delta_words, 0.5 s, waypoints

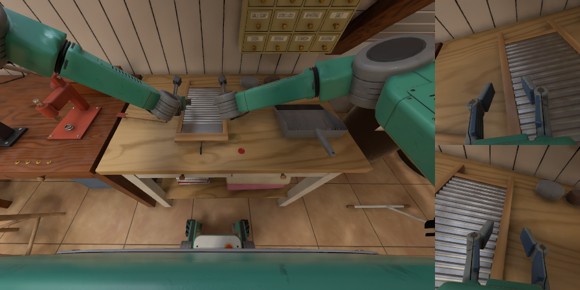R 36 429 540, 0 58 82, 100 0 0, 50. L -162 429 540, 0 57 82, 100 0 -1, 50. Base. Head 0 55. Camera 495, 0 82 57, 100 0 0

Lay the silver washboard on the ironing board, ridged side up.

R left 2 down 35 away 14 tipaway 0 L left 4 down 36 away 12 ccw 1 B500500500
